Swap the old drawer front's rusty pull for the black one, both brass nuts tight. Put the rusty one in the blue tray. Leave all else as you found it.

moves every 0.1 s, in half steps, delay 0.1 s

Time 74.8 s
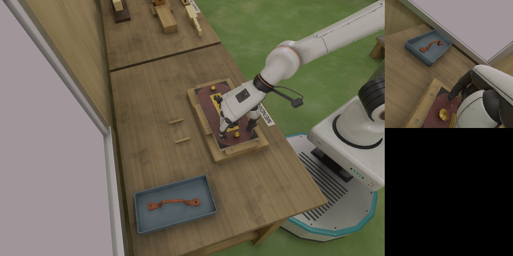C554 R527670366500600500404500471046t522520677i522612678m509562605r486557594l470556585e648558375

R502508500t500509500i500488500
Rt500510500i500495500
R500500500t500509500i500495500
Rt500502499i500495499r500500499
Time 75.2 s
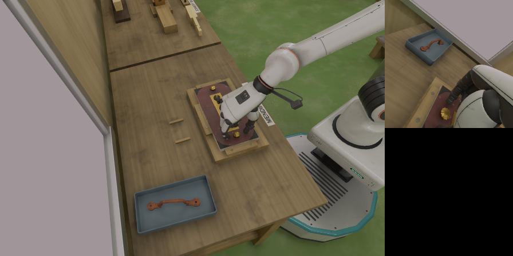C554 R527672366500600500404500471028t522531677i522600678m509562605r486557594l470556585e647558375

Rt500507498i501487498m500500496r500500496l500500497
Rt500505499i500490499m500499495l501500496
Rt500505499i500493499m500500495r500500496l501501496
Rt500499501i499502501m499500504r500500503l500500503
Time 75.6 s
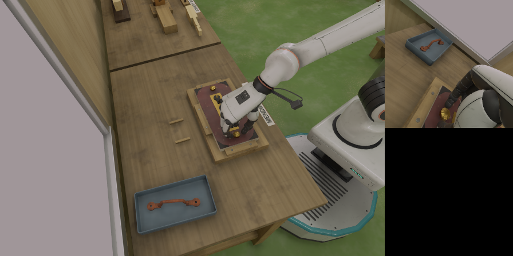C554 R527672366500600500404500471016t522538676i522589677m509561601r486557591l470556581e647558375

Rt499504501i499498501
Rt499508501i500494501
Rt500511500i500496500
Rt500505500i500498500
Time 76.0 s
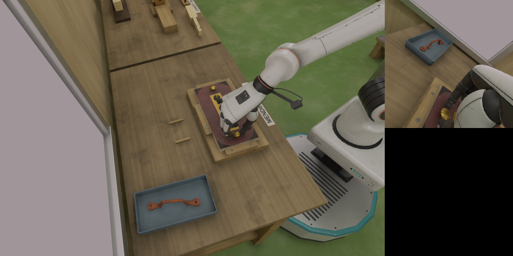C554 R527671366500600500404500471010t521543677i522587678m509561605r486557594l470556585e647558375

Rt501502499i501496499m500501499r500500499l501500499
Rt500505498i501491498m500500496r500501496l501500497
Rt501507498i502489497m500500495r500500496l501500496
R500498500i501491497m500500495r500500496l501501496
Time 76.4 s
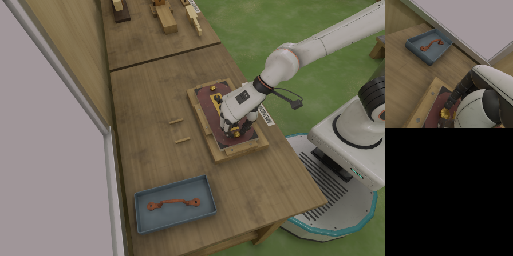C554 R527672366500600500404500471010t521543677i522586678m509562603r486557592l470556583e647558375

R500496500t501510498i501491498m500500495r500500496l501501496
R500486502m500500496r500500496
R499472504m500500496r500501496l500501497
R496466512i501491497m500500496r499501496l500500497
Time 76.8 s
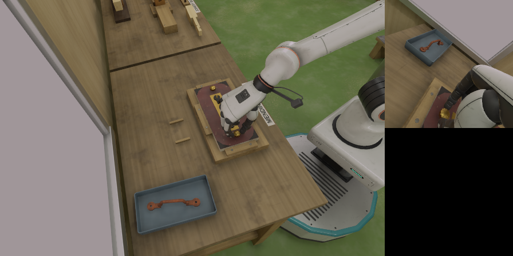C554 R527669366500600500404500471009t521544677i522586679m509562597r486557586l470557578e649558375

R491468527m500500496r499501496l500501497
R489480541m500500496r499501496l500501497
R487492544m500500496l500501497
R487502540
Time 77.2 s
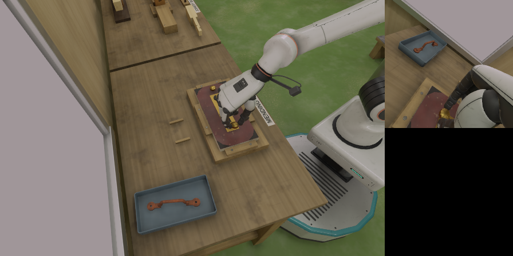C554 R524664374500600500404499471010t521543677i522586678m509563592r486558581l469558574e647558375

R491508531m500501497r500502498l500501498
R495510517
R499504508
hold
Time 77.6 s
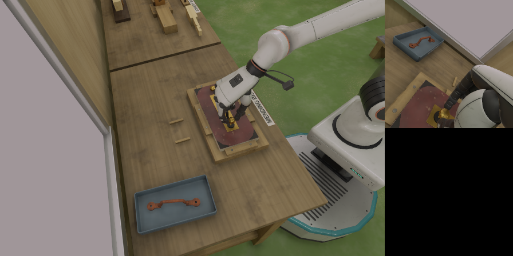C554 R523666378500600500404500471010t521543677i522586678m509564589r486560580l469559572e644558375

hold
hold
R500500498
R498502498
R498506498
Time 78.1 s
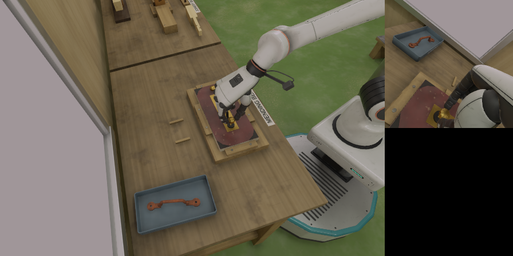C554 R522666378500600500404500471010t521543677i522586678m509564589r486560580l469559572e644558375

R500506500
R502508500
R502508500
R500508500
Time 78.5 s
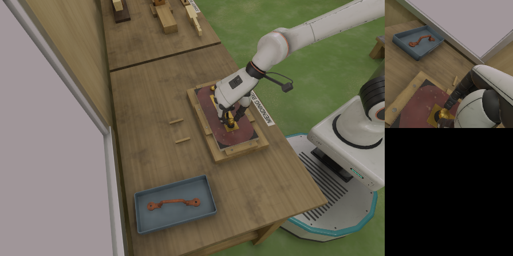C554 R522668378500600500404500471010t521543677i522586678m509564589r486560580l469559572e643558375

R500506500
hold
R500500500
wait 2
R502502500t501507498i501494498r500501500
R506504501t500502499i500498499
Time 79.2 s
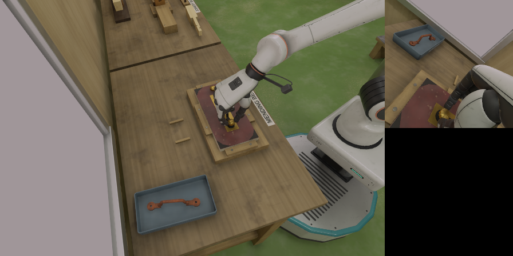C554 R522669378500600500404500471010t521543677i522586678m509564589r486560580l469559572e643558376

R524502502t500499500i500501500r500499500
R541502509t500498500r500499500
R530504529t500496501i501497499
R501506543t500496500i501490498
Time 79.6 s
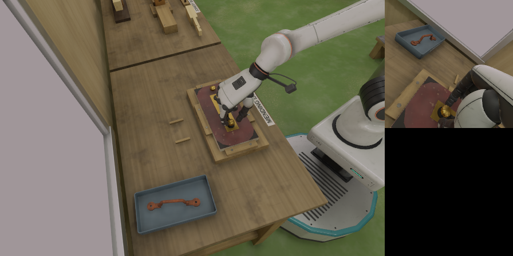C554 R527668379498600500404498471019t521543677i520602680m509564589r486559580l469559572e647558375

R456506521t500497500i501486497
R425502486i501490497
R452500462t500501500i500499499m500501504r500499503l500499502
R494500448i500502500m500499506r500498508l501497507
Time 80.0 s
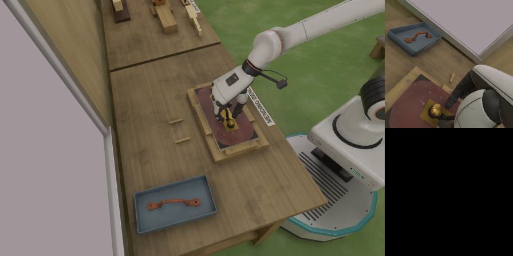C554 R516670381500600500404500471016t520539677i522589677m509563589r486559580l469559572e636558377

R516496442500500502500
R526498441t513507500m500500503r500499505l501499505
R554498466t519515499m500500503r500500502
R574498508t512517498m500500503l500500501
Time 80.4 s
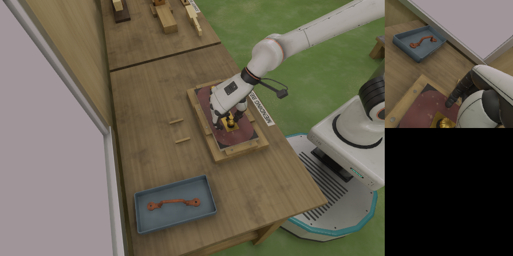C554 R521669371500600500405500470020t520536677i522592678m509563594r486557588l469557579e644558375

R552500539t501503500m500500503r500500503l500500502
R510500550t497498500m500500503l500500502
R487502557m500500503r500500503l500500502
R475500563t497498500i498499500m500500503r500500503l501500502
